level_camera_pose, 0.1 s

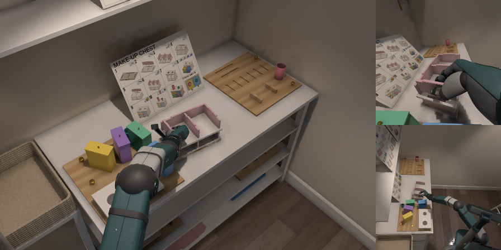R -64 1062 970, -44 63 64, 84 3 54, 3, tips 15 37 124, 20 54 126, 4 55 125. Base. Camera 1980, 0 73 69, 100 0 0
R484765492456563564584503554003t500500500i500500500m500500500 B500500500

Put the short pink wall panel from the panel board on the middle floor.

R484766493456563564584504554000t502513496i500490496m500494497
